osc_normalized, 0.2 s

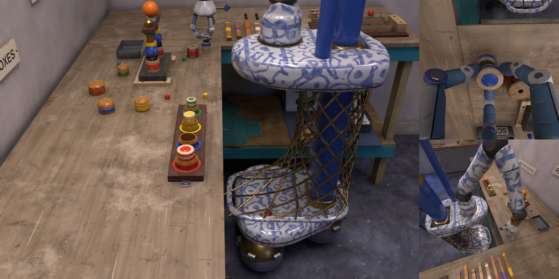R 334 -261 907, 0 1 -100, 50 86 1, 31, tips 0 -23 145, 21 12 145, -20 12 145. Base. Camera 252 1452 1517, 4 -83 -55, -100 -3 -2

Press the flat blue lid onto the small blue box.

[0.001, -0.007, 0.002, 0.000, 0.000, 0.000, 0.77, 0.000, 0.000, 0.000, 0.000, 0.000, 0.000, 0.000, 0.000, 0.000, 0.000, 0.000, 0.000]
